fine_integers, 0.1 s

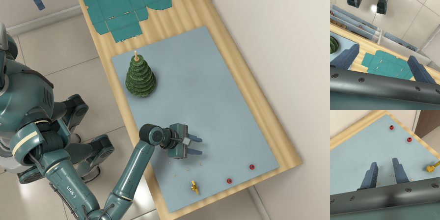R 475 -505 127, 60 -47 -64, -62 -78 0, 34. L 287 209 345, 0 0 -100, 0 100 0, 110. Base. Camera 259 -613 1116, 19 27 -94, 82 -58 0
47477,-50453,12739,24770,-8666,11537,3382,28738,20913,34494,-11,31412,-18,11000,0,0,0

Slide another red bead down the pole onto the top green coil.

48720,-55442,10666,24515,-9025,11486,3382,28742,20913,34492,-11,31415,-8,11000,-15,9,0
